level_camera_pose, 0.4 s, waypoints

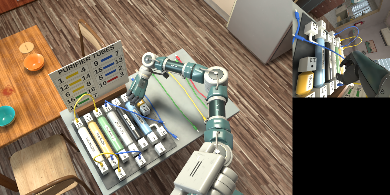R -74 1158 655, -51 86 -10, -7 -16 -98, 12, tips 15 28 124, 15 66 125, 6 43 74, -10 40 66, -22 40 60. Base. Camera 2092, 0 87 50, 100 1 0
R481790414449586490493484402012t500500500i500500500m500500500r500500500l500500500 B500500500

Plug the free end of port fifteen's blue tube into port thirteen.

R512801402488597480516482403012r500500499l500500499
